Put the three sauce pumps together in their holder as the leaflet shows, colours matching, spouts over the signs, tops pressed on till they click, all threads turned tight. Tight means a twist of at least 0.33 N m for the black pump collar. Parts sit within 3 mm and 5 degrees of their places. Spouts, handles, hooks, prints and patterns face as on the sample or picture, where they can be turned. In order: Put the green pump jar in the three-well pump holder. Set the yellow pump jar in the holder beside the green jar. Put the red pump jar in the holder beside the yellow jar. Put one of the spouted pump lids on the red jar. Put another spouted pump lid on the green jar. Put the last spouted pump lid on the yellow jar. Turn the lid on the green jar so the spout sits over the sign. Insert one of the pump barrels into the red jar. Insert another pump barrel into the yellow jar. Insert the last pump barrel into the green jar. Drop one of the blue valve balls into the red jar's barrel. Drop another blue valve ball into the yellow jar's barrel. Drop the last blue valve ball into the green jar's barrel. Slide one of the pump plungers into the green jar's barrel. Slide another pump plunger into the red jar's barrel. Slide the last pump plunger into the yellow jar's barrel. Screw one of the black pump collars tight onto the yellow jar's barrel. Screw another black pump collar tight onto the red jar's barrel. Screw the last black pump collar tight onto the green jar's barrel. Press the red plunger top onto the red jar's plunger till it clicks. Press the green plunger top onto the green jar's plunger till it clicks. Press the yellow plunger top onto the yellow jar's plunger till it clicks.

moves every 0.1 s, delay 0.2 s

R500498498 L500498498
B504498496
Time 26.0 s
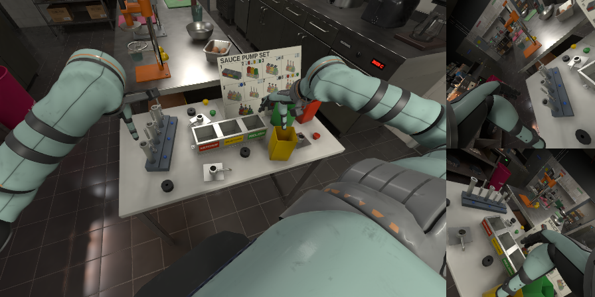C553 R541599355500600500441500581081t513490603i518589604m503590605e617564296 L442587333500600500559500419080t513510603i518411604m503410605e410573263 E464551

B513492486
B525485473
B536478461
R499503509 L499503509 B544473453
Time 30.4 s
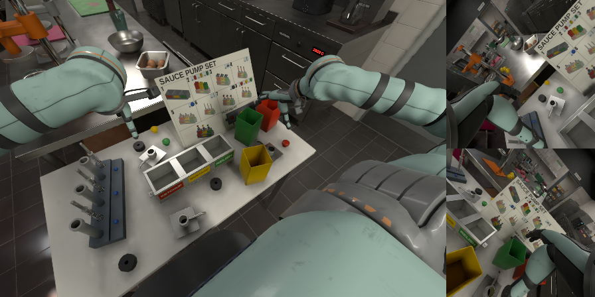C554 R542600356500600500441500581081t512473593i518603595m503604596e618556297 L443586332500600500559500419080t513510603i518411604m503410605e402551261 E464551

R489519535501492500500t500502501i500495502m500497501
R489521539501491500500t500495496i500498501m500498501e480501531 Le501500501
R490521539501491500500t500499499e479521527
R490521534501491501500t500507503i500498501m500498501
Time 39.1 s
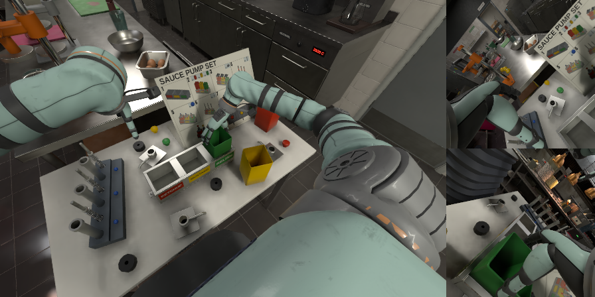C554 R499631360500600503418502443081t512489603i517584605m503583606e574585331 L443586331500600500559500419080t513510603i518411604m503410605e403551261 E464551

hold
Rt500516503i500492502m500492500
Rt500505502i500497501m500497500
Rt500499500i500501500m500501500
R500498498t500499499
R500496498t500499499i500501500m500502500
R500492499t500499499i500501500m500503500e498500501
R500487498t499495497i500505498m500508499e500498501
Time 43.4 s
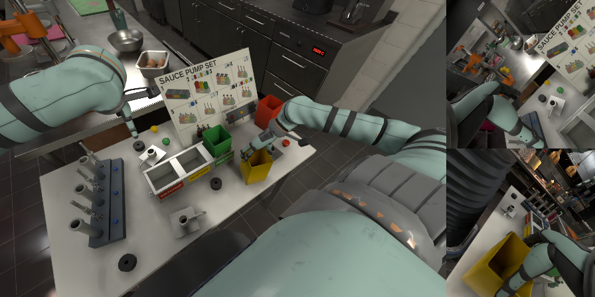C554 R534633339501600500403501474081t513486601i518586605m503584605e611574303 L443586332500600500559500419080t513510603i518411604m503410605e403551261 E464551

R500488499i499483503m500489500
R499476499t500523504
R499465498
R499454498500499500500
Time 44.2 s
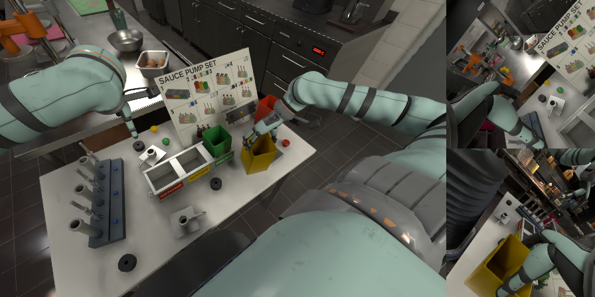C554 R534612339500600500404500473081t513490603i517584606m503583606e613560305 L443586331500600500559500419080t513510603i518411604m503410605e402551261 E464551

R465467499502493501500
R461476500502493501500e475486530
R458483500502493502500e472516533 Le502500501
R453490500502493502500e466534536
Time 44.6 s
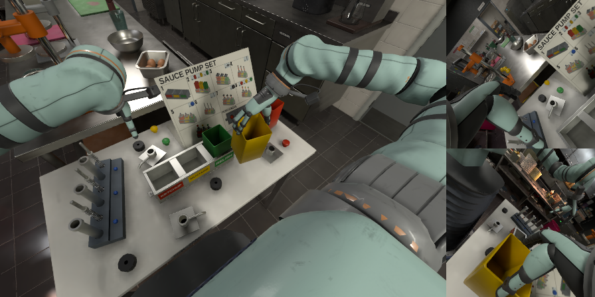C554 R522594339500600503407501464081t513490603i517584606m503583606e607546314 L443586332500600500559500419080t513510603i518411604m503410605e402551261 E464551

R448496500502492502500 Le500497500
R445502499503492502500t499522504
R446508498503492502500
R452515498503493502500
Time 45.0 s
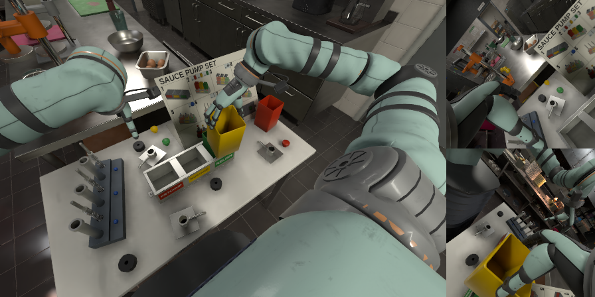C554 R502590340498600506411501454081t513490603i517584606m503583606e591557330 L443586332500600500559500419080t513510603i518411604m503410605e402550261 E464551

R461522498503494502500
R473526498502495501500
R484528498501497501500
R491524498501498501500
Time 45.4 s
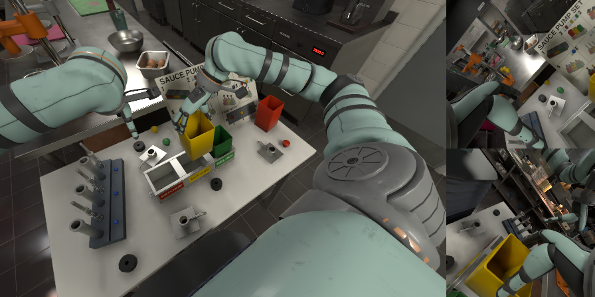C554 R482597340495599509417501444081t512490603i517583606m503583606e572568338 L444587331500600500559500419080t513510603i518411604m503410605e403550261 E464551

R496517498
R499510499
R500505499t501521504i500486502m500490500
R500502498
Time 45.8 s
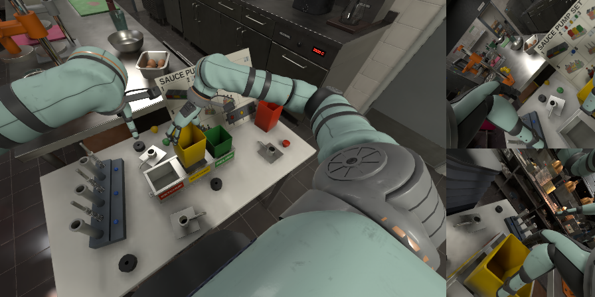C554 R477608340494599510419501441081t512490603i517583606m503583606e567576338 L444586331500600500558500419080t513510603i518411604m503410605e403550261 E464551

hold
hold
hold
R500498498499501500500
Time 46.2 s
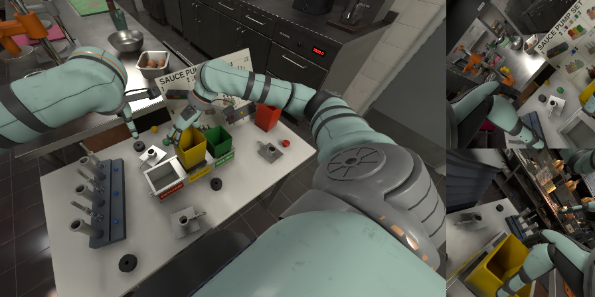C554 R477610341494599510419501441080t512489603i518583606m503582606e567577337 L444586331500600500559500419080t513510603i518411604m503410605e403550261 E464551

R500499497
R500499497499501500500
R500499497498501500500
R500503498
R500506498
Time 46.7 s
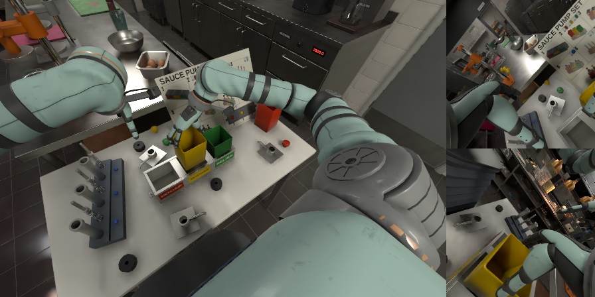C554 R477610340494599509418500442080t512489603i518583606m503582606e567577337 L444586331500600500559500419080t513510603i518411604m503410605e403550261 E464551

R502504496
R504502494
R503503495
R500504497
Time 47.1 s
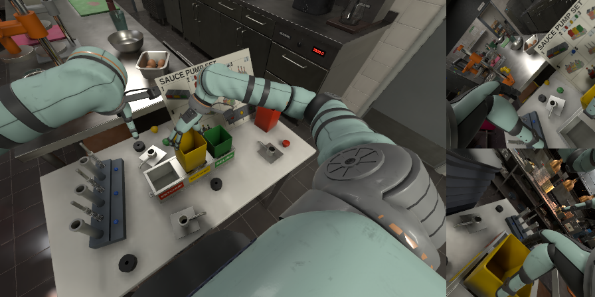C554 R477613339494600507418499443080t512489603i518583606m503582606e568579336 L444586331500600500559500419080t513510603i518411604m503410605e403550261 E464551

R499505498
R499505500
hold
hold
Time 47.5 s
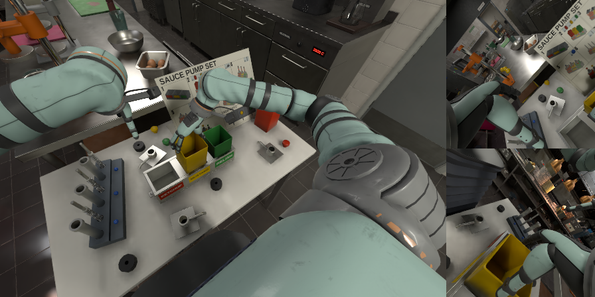C554 R478615339494600507418499443080t512489603i518583606m503582606e568580336 L444586332500600500559500419080t513510603i518411604m503410605e403550261 E464551

Rt501520504
R500498498
hold
R498500500499500498500
R497502503497500497500
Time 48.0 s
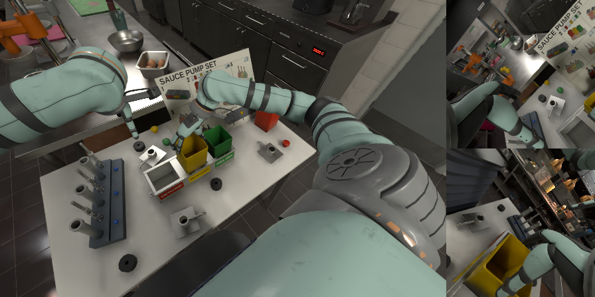C554 R478616339494600507418499443080t513489603i518582606m503582606e568580335 L444586331500600500559500419080t513510603i518411604m503410605e403550261 E464551

R494505506494500496500
R492508509492500494500
R494512507493500495500
R496514504496500497500
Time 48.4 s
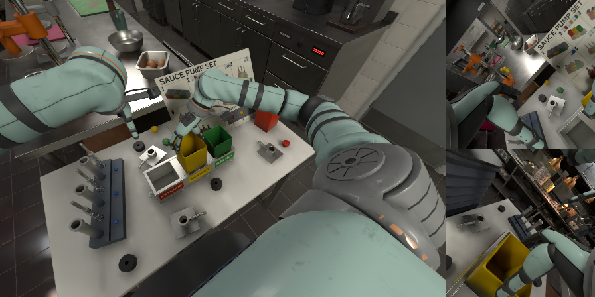C554 R476619341500600500418500443080t513489603i518582606m503582606e564581337 L443586332500600500559500419080t513510603i518411604m503410605e403550261 E464551

R498515501
R500516499
R501514498
R501510498
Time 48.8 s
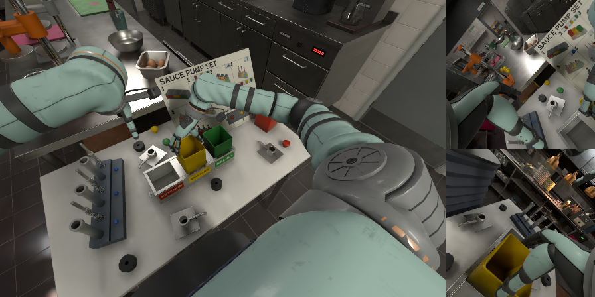C554 R475626343504600494418500442080t513489603i518582606m503582606e559583337 L444586331500600500559500419080t513510603i518411604m503410605e403550261 E464551

R500505498
R499502499500500499500
hold
hold
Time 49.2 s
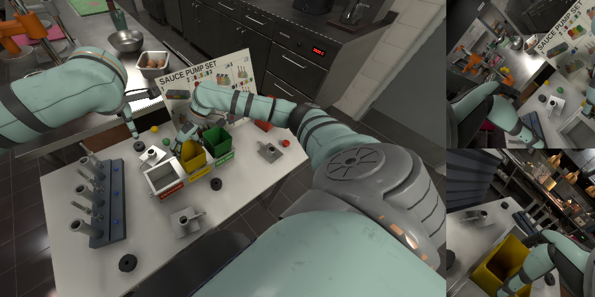C554 R475631343504600494418500443081t513489603i518582606m503582606e559586335 L444586331500600500559500419080t513510603i518411604m503410605e403550261 E464551

Rt500515504i499490502m501493501 L496500496
R500499499t500505502i500497501m500498501 L491501492500502500500
R500498498t500499500i501500500m500501500 L483503486500507500500
R500497498t500499499i501500500 L476505481500511500500
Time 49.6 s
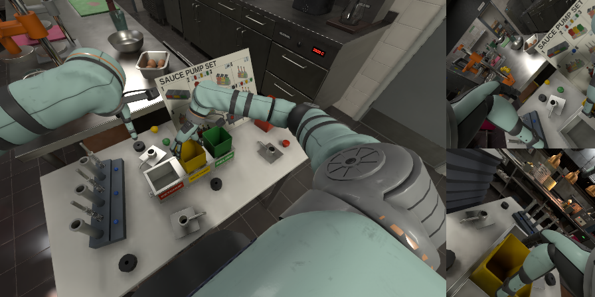C554 R475631343504600494418500442081t513488603i517583606m503582606e558586336 L442587331500600500558500419080t513510603i518411604m503410605e402550261 E464551

R500493499t500498499i500501500m500502500 L471506477500514500500
R501488499t500498499i499502500m500503500 L469507475500516500500
R505484503500501500500t500495497i499507497m500508499 L472507477500515500500
R512482508500502500500t497492495i500511494m500513494 L477505481500512500500
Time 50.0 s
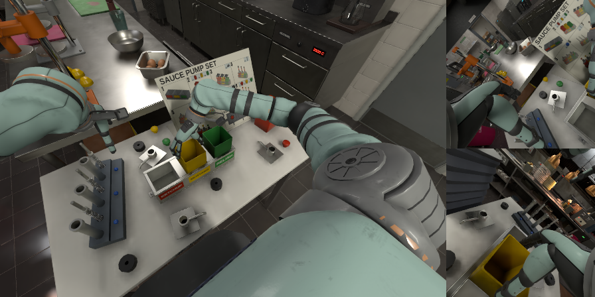C554 R475629343504600494418500443081t513487602i518585606m503584606e559585336 L432590322500600500542500409080t513510603i518411604m503410605e392555250 E464551

R522484517501506500500t500495497i500511495m500512495 L484503486500507500500
R531487524501510501500t500499499i500507496 L489502491500503500500
R535490527500514501500t503501500i500504498 L493501495499501500500
R535493527500518500500m500501499e529493492 L497500496
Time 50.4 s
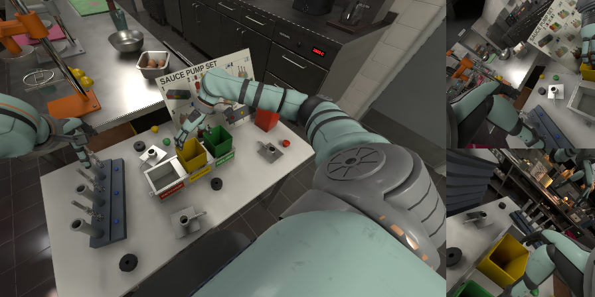C554 R482622349504600495414501448081t512480598i518595601m503596601e564580337 L422592316500600500528500404080t513510603i518411604m503410605e383561236 E464551

R534495526501519500500 L499499497500500500500
R533496525501518500500
R532497525501519500500t498500500
R532497526501519500500
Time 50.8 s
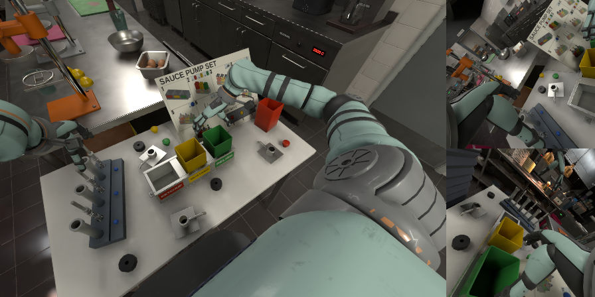C554 R497620361501600494404499473081t514481598i518598599m503598600e578576333 L421593314500600500527500404080t513510603i518411604m503410605e382561233 E464551

R532497525502518499500
R533498525502519499500
R533498525501519500500
R532497525501519500500
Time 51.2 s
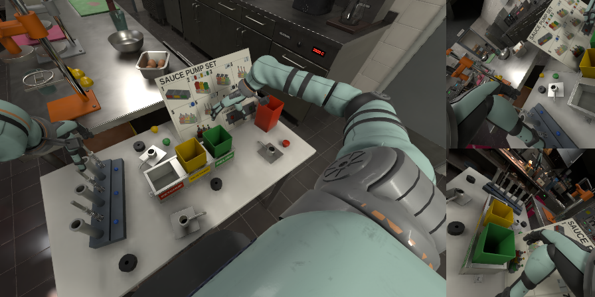C554 R512619373500600496400500501081t512481598i518598599m503598600e588572329 L421593315500600500527500404080t513510603i518411604m503410605e382561233 E464551

R532497525501519499500
R533497525502518499500
R532497525502518499500
R532497525501519499500
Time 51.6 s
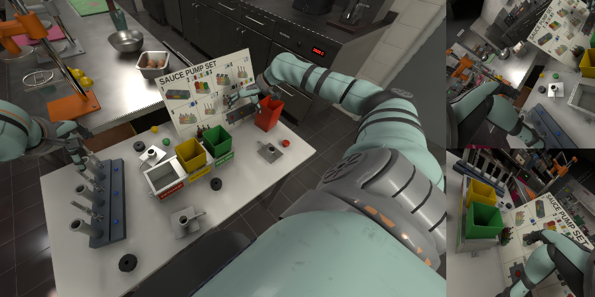C554 R526619385499600497405500531081t512481598i518598599m503598600e594568326 L420593315500600500527500404080t513510603i518411604m503410605e382561233 E464551

R533499525501519499500
R533499525502518499500
R533500526502517499500
R532502526501515499500
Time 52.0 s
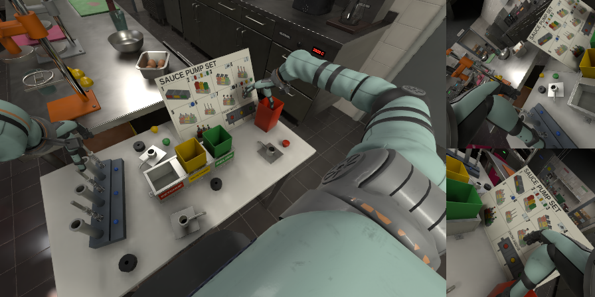C554 R541619397499600498417500556081t512481598i518598599m503598600e597565324 L420593315500600500527500404080t513510603i518411604m503410605e382561233 E464551

R528506522501511499500
R523508517501506499500
R515508511501503500500
R508508506
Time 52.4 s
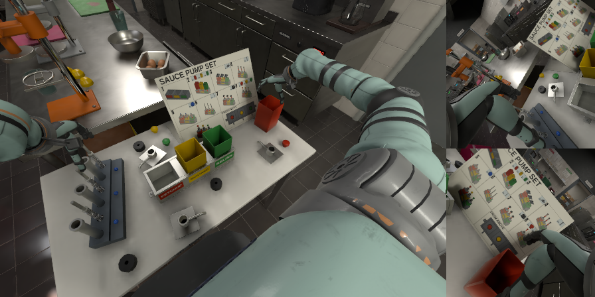C554 R555621409500600499430500572081t512481598i518598599m503598600e596566325 L420593315500600500527500404080t513510603i518411604m503410605e381561233 E464551

R503506502
R501502499500500499500
hold
hold
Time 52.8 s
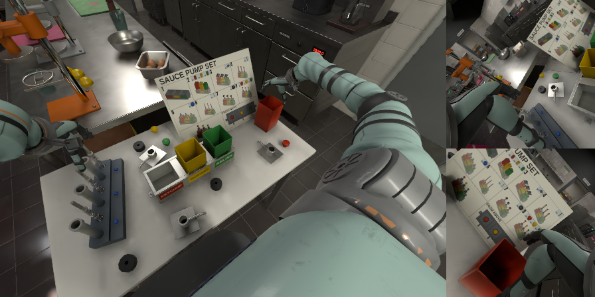C554 R558625411500600500431500573081t512481598i518598599m503598600e593570326 L420593314500600500527500404080t513510603i518411604m503410605e381561233 E464551

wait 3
L500498498
L500498497
hold
L499498498
hold
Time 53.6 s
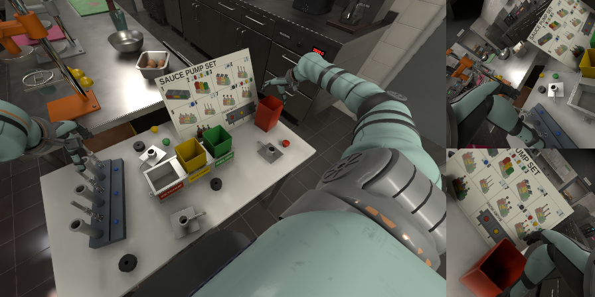C554 R558625411500600500431500573081t512481598i518598599m503598600e593570326 L420593314500600500527500404080t513510603i518411604m503410605e381561233 E464551

R499499499t500502501i500497502m500497502
R499502499t500504502i500494503m500495503
R499505498i500494503
R500510498t501503502i500494503m500495503
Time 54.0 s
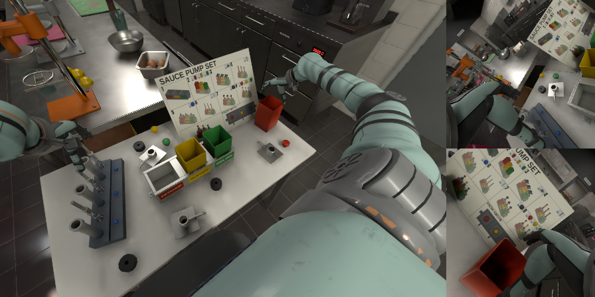C554 R558626412500600500431500573081t512482599i518596600m503597601e593570326 L420593314500600500527500404080t513510603i518411604m503410605e381561233 E464551

R500513498m500495502
R499511498i500496502m500495502
R500508498t500502502i500497502m500495501
R500504498t500504502i500497501m500496500
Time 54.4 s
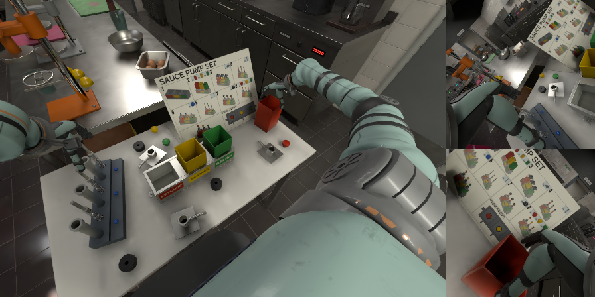C554 R558631411500600499431500573081t513486601i518590604m503591605e591573326 L420593314500600500527500404080t513510603i518411604m503410605e381561233 E464551

R499501498t500505502i500497501m500495500
Rt500501500i500502499m500495500
R500500499m500494500
Rm500494500
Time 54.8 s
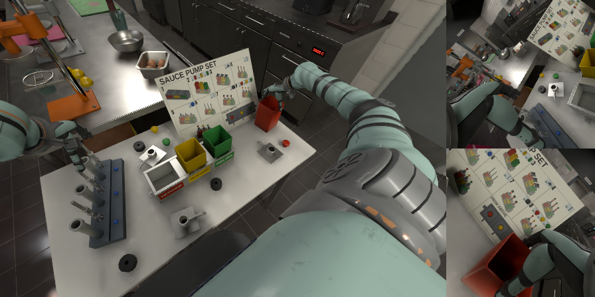C554 R558633411500600500431500573081t513486602i517587605m503585605e591574326 L420593314500600500527500404080t513510603i518411604m503410605e381561233 E464551

Rm500495500
Rt500505502i500497501m500499500
Rt500514504i500491503m500497501
Rt500523504i500486503m500494500
R500498498t500525504i500487503m500492500
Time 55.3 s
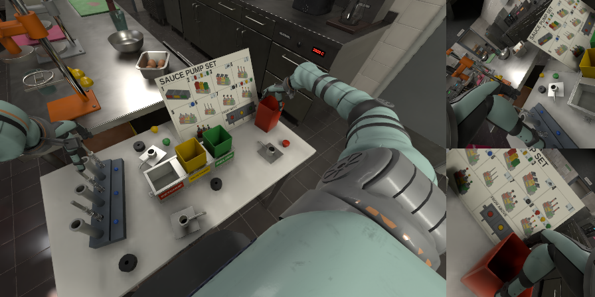C554 R558633412500600500431500573081t513486602i517587605m503581605e590575326 L420593314500600500527500404080t513510603i518411604m503410605e381561233 E464551

R500494498m500491500 L500499499
R500488499i500487503m500490500
R500476499t500520503i499485503
R500465498
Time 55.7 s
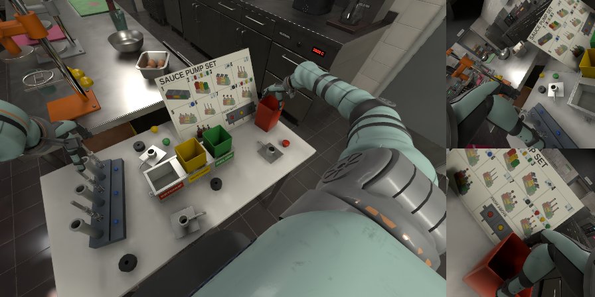C554 R558632411500600499431501573081t513490603i518586605m503582605e591574326 L420593314500600500527500404080t513510603i518411604m503410605e381561233 E464551

R499454498
R499448498
R499448498
R498452497
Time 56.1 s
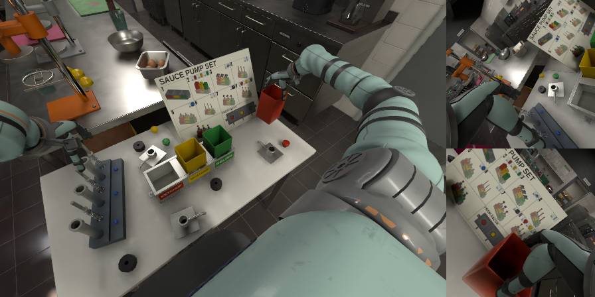C554 R558616411500600500431500573081t513490603i517585605m503582605e594566326 L420593314500600500527500404080t513510603i518411604m503410605e381561233 E464551

R493459493500499500500e504478498
R486466487500496500500e504478498
R478473480500494500500e505482496
R471480474501491500500
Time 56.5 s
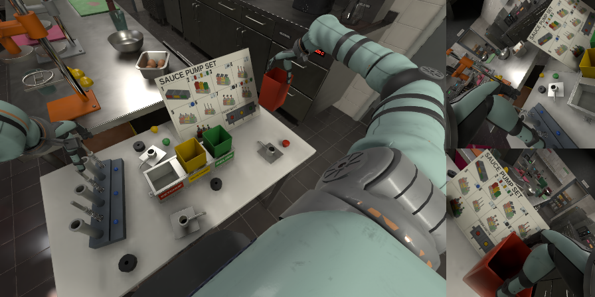C554 R556597409501600500430500572081t513490603i517585605m503582605e596555325 L420593314500600500527500404080t513510603i518411604m503410605e381561233 E464551

R465487469501487500500
R461492465501484500500
R459496464501483500500
R458498464500482499500
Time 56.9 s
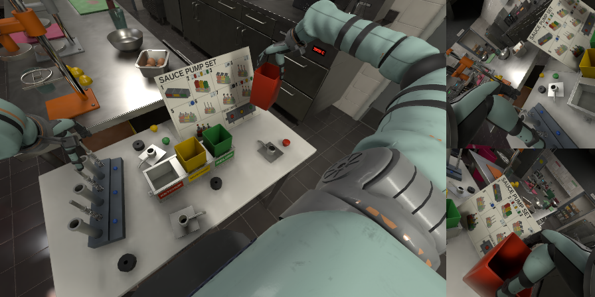C554 R542589398501600502420500560081t513490603i517585605m503582605e599547323 L421591314500600500527500404080t513510603i518411604m503410605e381560233 E464551

R458499463500481499500
R458499463501482500500
R458498464501482501500
R458498463501481501500
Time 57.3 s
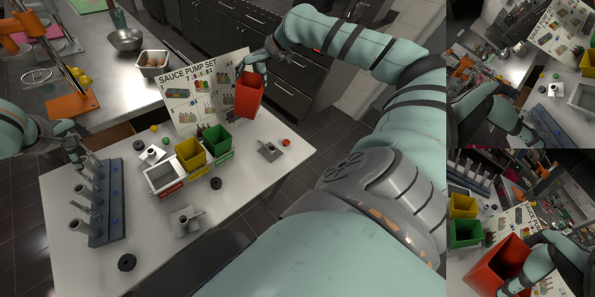C554 R524589383503600503407501536081t513490603i517585605m503582605e598548324 L421592314500600500527500404080t513510603i518411604m503410605e381560233 E464551

R458499463501481500500
R458499463501482500500
R457498464501482501500
R458498464501482501500
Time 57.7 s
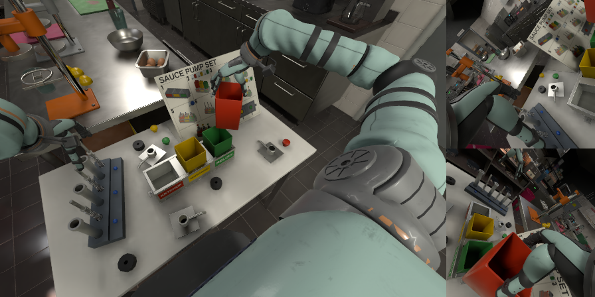C554 R506589367502600506400501509081t513490603i517585605m503582605e593553329 L421591314500600500527500404080t513510603i518411604m503410605e381560233 E464551

R459498464501482501500
R459498463501482501500
R459498464502482501500
R459498464502482501500
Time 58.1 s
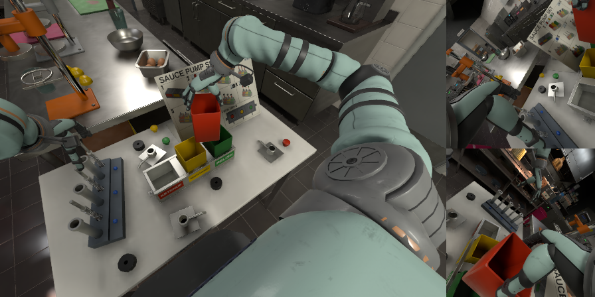C554 R488589352499600508402501481081t513490603i517585605m503582605e581560336 L421592314500600500527500404080t513510603i518411604m503410605e382560233 E464551

R459499464501483501500
R460500464501483501500
R463505467501486501500
R467511471500490501500
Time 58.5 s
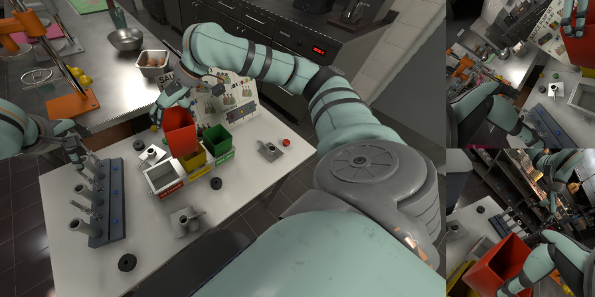C554 R469590337496599510410501456081t513490603i517585605m503582605e563565342 L421592314500600500527500404080t513510603i518411604m503410605e382560233 E464551

R475518477500493501500
R483524483501495501500e481522492
R491526490e490523491
R497525495
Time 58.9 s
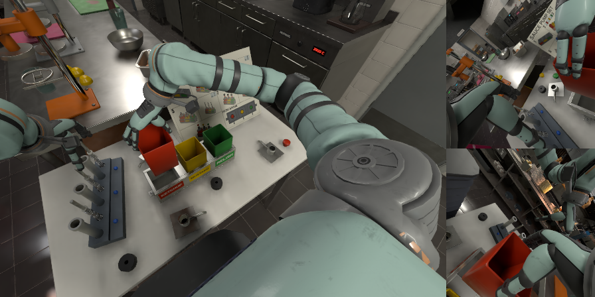C554 R456597325494599510418501443081t513490603i517585605m503582605e547570343 L421592314500600500527500404080t513510603i518411604m503410605e382560233 E464551

R500520498500500500500
R501513499
R501508499
R500503499
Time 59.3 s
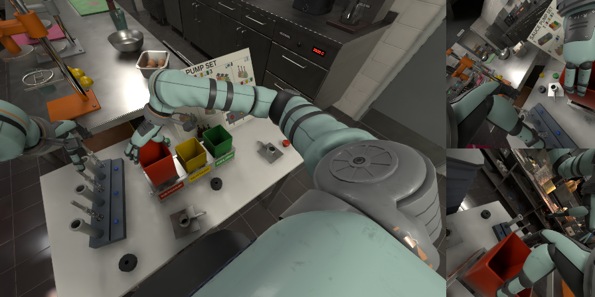C554 R454608324494599510419501442081t513490603i517585605m503582605e544579340 L421592314500600500527500404080t513510603i518411604m503410605e382561233 E464551

hold
hold
R501498499
hold
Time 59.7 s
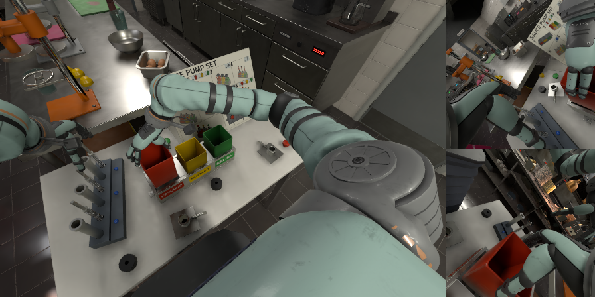C554 R454610324494599510419501442081t513490603i517585605m503582605e545581339 L421592314500600500527500404080t513510603i518411604m503410605e382561233 E464551

hold
hold
R501499499
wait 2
R501498500
hold
R501498499t499519503m500489500
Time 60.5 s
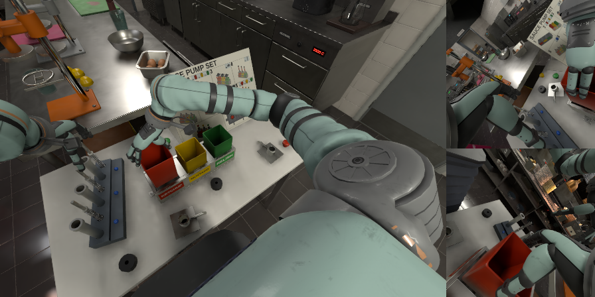C554 R454610324494599511419501442081t513490603i517585605m503582605e545581339 L421592314500600500527500404080t513510603i518411604m503410605e382561233 E464551

R500499499
R500501499
R500502499
R500502499
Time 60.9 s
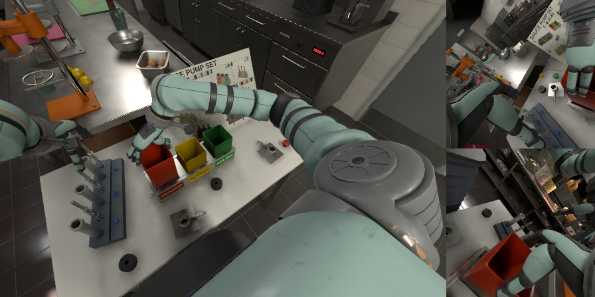C554 R454610324494599511419501442081t513490603i517585605m503582605e545581339 L421592314500600500527500404080t513510603i518411604m503410605e382561233 E464551

R500503499
R500505499
R502504497
R504502495
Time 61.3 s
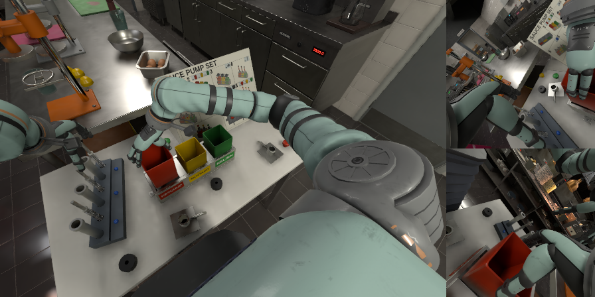C554 R454612324494599511419501442081t513489603i517585605m503582605e545582339 L421592314500600500527500404080t513510603i518411604m503410605e382561233 E464551

R503501495
R502502497
R501504498
R500505499
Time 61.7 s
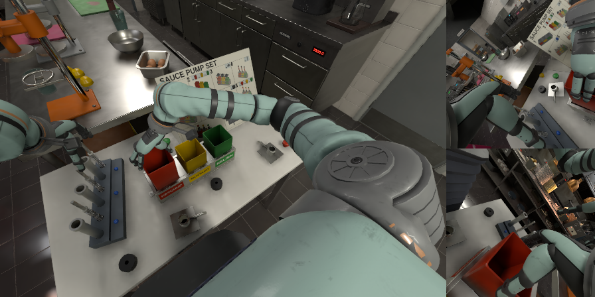C554 R454614323494599511419501442081t513489603i517585605m503582605e546583338 L421592314500600500527500404080t513510603i518411604m503410605e382561233 E464551

R500503500
R500500500
hold
hold
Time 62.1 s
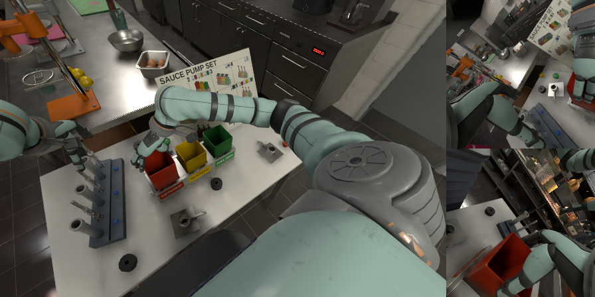C554 R455617323494599510419501442081t513489603i517585605m503582605e546585337 L421592314500600500527500404080t513510603i518411604m503410605e382561233 E464551

R499501501498500499500
R497505504495500498500
R494510506493500496500
R493515508493500495500
